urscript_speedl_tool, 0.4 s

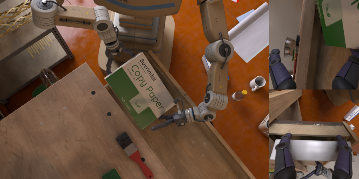R -62 1212 413, 22 93 -30, 80 0 60, 126, tips 0 -74 146, 0 74 146. L 84 1199 133, -94 27 -19, 20 92 34, 126, tips 0 101 126, 0 -102 129. Camera 1323, 0 97 23, 100 0 0

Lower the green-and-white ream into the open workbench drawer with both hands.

speedl(in_tool([-0.088, 0.001, 0.033, 0.01, -0.08, -0.01]), a=5) # right
rq_move(0) # right
set_thumb([0.000, 0.000, 0.000]) # right
set_index([0.000, 0.000, 0.000]) # right
speedl(in_tool([-0.063, -0.015, -0.047, 0.10, -0.14, 0.21]), a=5) # left
rq_move(0) # left
set_thumb([0.000, 0.000, 0.000]) # left
set_index([0.000, 0.000, 0.000]) # left
